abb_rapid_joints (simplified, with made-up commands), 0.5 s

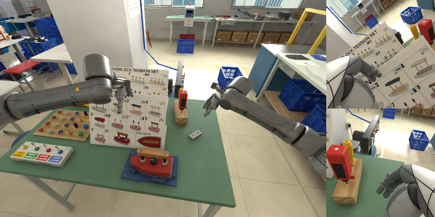R joints 55 43 -51 94 52 -68 76, 747 -135 182, -12 42 -90, 96 -17 -21, 56, tips 13 15 134, 26 87 135, 6 89 135, -11 44 71. L joints 56 67 -51 127 50 -82 70, 627 251 290, 0 0 -100, -100 0 0, 104, tips 9 10 133, 26 -112 135, 6 -113 135, -11 -44 71. Torso joints 821. Base. Head 8 40. Camera 141 12 688, 75 11 -65, 14 -99 0
T_ROB_R: MoveAbsJ [54.7,42.6,-51.3,93.8,52.3,-67.9,76.3], v10, fine, tool0;
T_ROB_R: g_MoveTo 56.4;
T_ROB_R: Set_thumb [12.8,15.2,134.1];
T_ROB_R: Set_index [25.6,87.2,135.2];
T_ROB_R: Set_middle [6.4,88.5,134.8];
T_ROB_R: Set_ring [-11.0,43.7,71.0];
T_ROB_L: MoveAbsJ [55.7,66.9,-51.2,127.1,50.4,-82.3,70.1], v10, fine, tool0;
T_ROB_L: g_MoveTo 103.7;
T_ROB_L: Set_thumb [8.8,10.1,133.0];
T_ROB_L: Set_index [25.8,-112.4,134.9];
T_ROB_L: Set_middle [6.5,-112.7,135.3];
T_ROB_L: Set_ring [-11.0,-43.7,71.5];
Set_torso [820.5];
Set_base [0.0,0.0,0.0];
Set_head [7.9,40.1];

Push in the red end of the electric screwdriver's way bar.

T_ROB_R: MoveAbsJ [56.6,29.8,-50.7,71.2,56.3,-56.4,75.7], v300, fine, tool0;
T_ROB_R: g_MoveTo 61.8;
T_ROB_R: Set_thumb [12.1,11.7,133.9];
T_ROB_R: Set_index [25.6,89.1,135.2];
T_ROB_R: Set_middle [6.4,90.2,135.3];
T_ROB_R: Set_ring [-11.0,43.9,71.4];
T_ROB_L: MoveAbsJ [55.7,67.0,-51.1,127.3,50.6,-82.4,70.1], v10, fine, tool0;
T_ROB_L: Set_thumb [8.8,9.9,133.1];
T_ROB_L: Set_index [25.9,-112.4,134.9];
T_ROB_L: Set_middle [6.5,-112.6,135.3];
T_ROB_L: Set_ring [-11.0,-43.7,71.4];
Set_base [-0.1,-0.2,0.0];
